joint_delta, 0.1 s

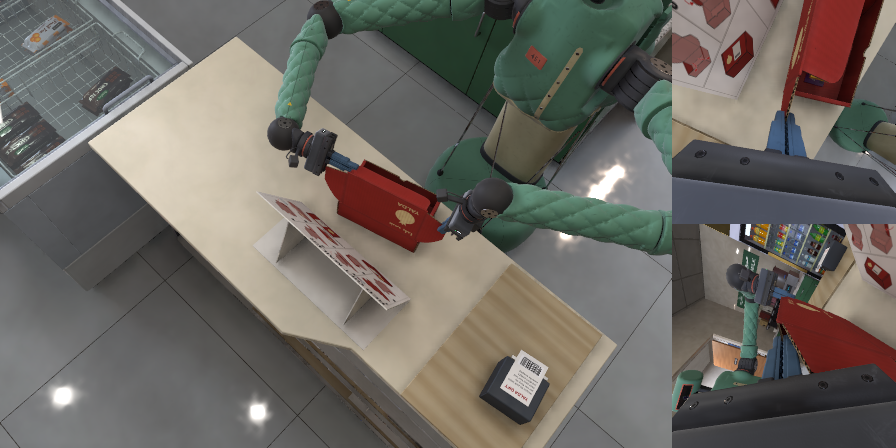R joints 66 48 -60 89 -20 70 -25, 810 -171 209, -25 97 1, 56 15 -81, 2. L joints 114 43 -107 108 -74 67 -14, 769 104 196, 14 -27 -95, -96 -26 -7, 2. Torso joints 606. Base. Camera 1446 279 1499, -34 -26 -90, -69 72 5

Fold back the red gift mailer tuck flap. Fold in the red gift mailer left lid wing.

R502499498498497506500528 L499501502499504500499498 B500500500
